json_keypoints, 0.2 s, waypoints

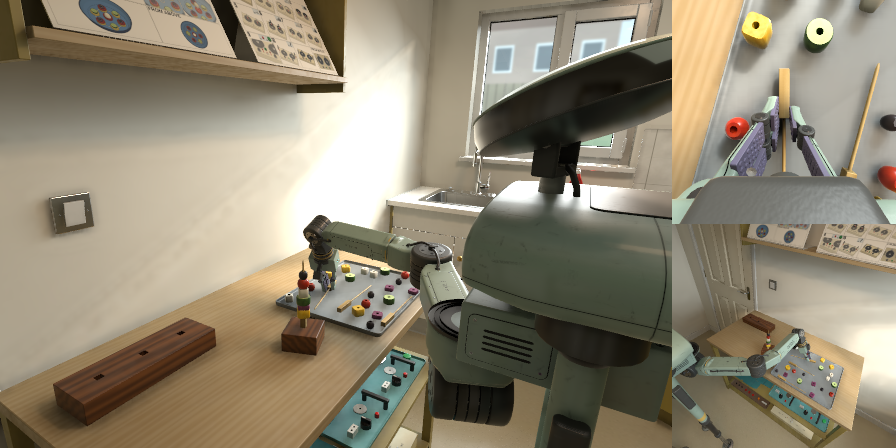R 782 -487 30, 13 -45 -88, -96 -27 0, 13. Base. Camera 128 550 574, 50 -82 -27, -85 -52 1
{"arm": {"points": [766.5, -433.2, 135.8, 797.5, -482.7, 29.7, 765.8, -491.5, 29.6]}, "base": [0.0, 0.0, 0.000]}

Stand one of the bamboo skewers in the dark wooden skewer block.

{"arm": {"points": [767.3, -433.8, 141.6, 791.4, -484.7, 35.2, 771.9, -489.9, 35.1]}, "base": [-0.2, -0.1, 0.000]}
